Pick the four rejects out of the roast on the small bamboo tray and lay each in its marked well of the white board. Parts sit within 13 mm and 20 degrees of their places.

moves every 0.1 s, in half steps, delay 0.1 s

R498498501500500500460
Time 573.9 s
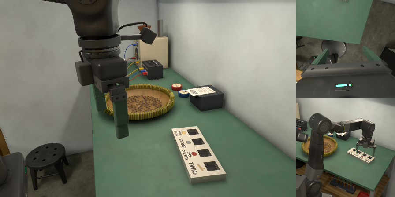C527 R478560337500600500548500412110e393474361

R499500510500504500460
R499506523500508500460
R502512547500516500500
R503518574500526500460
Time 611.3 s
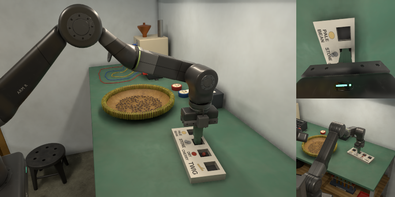C527 R536621399499600500599501512000e455519390

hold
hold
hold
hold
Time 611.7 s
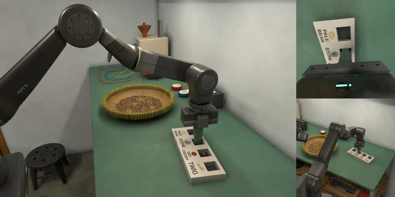C527 R536621399499600500599501512000e455519390

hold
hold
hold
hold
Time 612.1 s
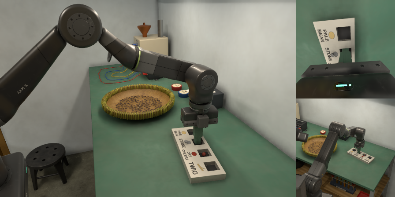C527 R536621399499600500599501512000e455519390

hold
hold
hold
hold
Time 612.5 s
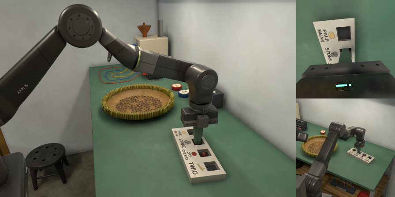C527 R536621399499600500599501512000e455519390

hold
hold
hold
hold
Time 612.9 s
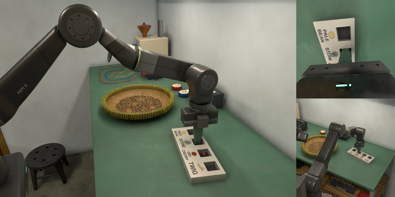C527 R536621399499600500599501512000e455519390

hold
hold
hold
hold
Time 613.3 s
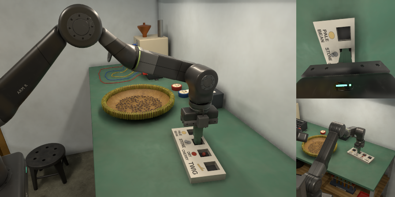C527 R536621399499600500599501512000e455519390

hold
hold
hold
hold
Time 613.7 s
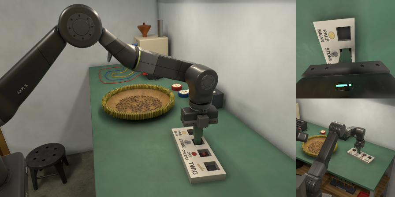C527 R536621399499600500599501512000e455519390

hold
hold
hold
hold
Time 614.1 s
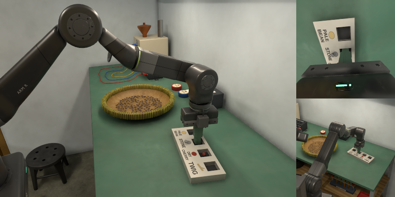C527 R536621399499600500599501512000e455519390

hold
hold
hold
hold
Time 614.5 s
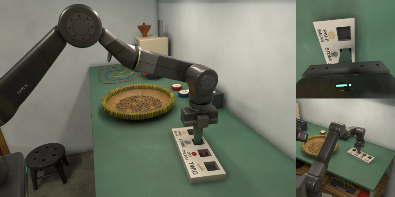C527 R536621399499600500599501512000e455519390

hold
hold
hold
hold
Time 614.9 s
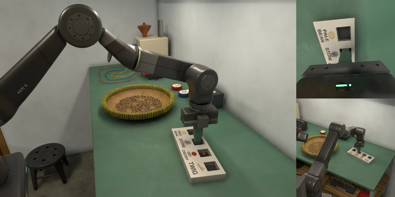C527 R536621399499600500599501512000e455519390

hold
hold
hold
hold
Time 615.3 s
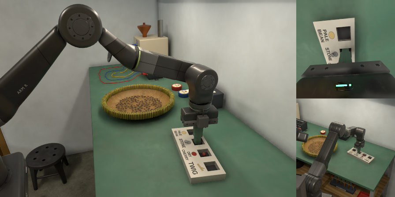C527 R536621399499600500599501512000e455519390

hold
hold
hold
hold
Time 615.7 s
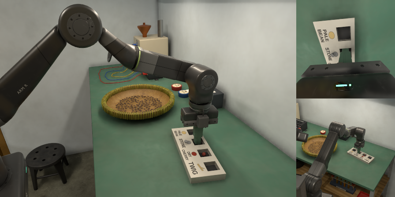C527 R536621399499600500599501512000e455519390

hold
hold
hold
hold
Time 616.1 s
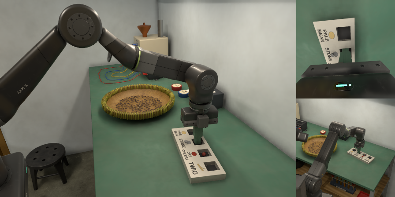C527 R536621399499600500599501512000e455519390

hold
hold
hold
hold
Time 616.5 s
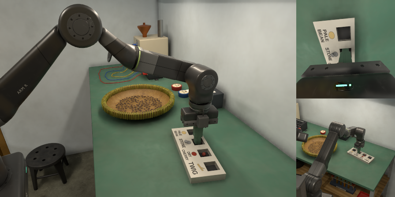C527 R536621399499600500599501512000e455519390

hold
R500498500500500500513
hold
R497498499
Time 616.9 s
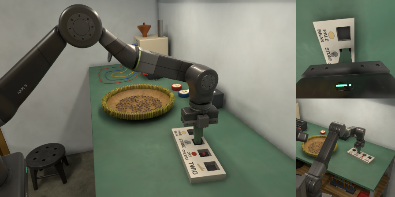C527 R537621399499600500599501512000e455519390

hold
hold
hold
hold
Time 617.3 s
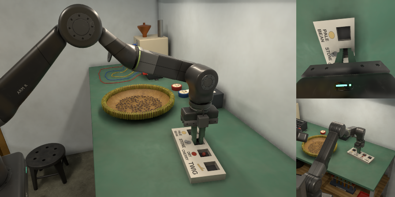C527 R537621399499600500599501512013e455519390

hold
hold
hold
hold
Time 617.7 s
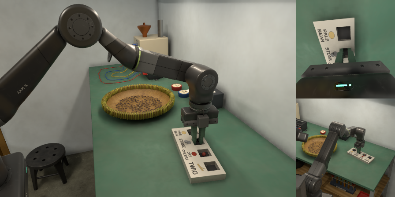C527 R537621399499600500599501512013e455519390

hold
hold
hold
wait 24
R498500501499500498494
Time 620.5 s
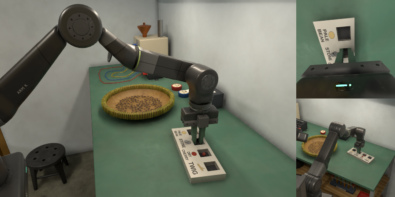C527 R537621399499600500599501512013e455519390

R499500498
hold
R498498497
R495498496
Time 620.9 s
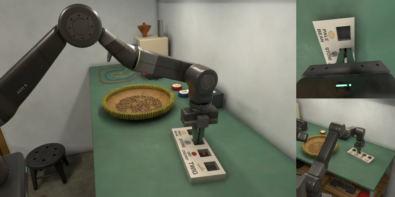C527 R537621398500600500599500512004e455519390

R494500494
R494500494
hold
R498498497
